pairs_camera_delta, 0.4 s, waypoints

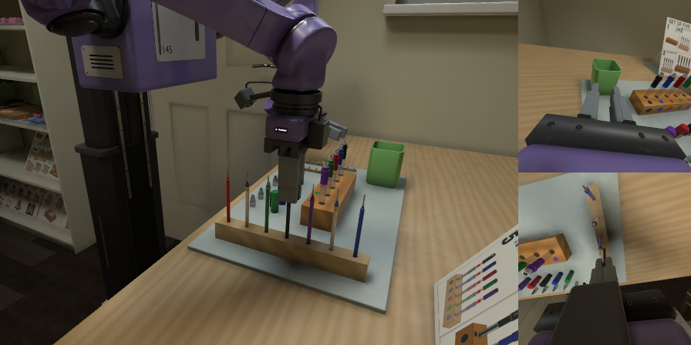R 47 30 497, -2 93 37, -43 33 -84, 5. L 213 -105 874, 74 45 -51, -65 27 -71, 23. Base. Camera 333, 2 -93 -37

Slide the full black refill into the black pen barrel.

R: position x=+7 y=-64 z=-16 rotation rx=+0.0 ry=+0.0 rz=+0.0 grip=-4 | base forward=+0 left=+0 turn_left=+0.0
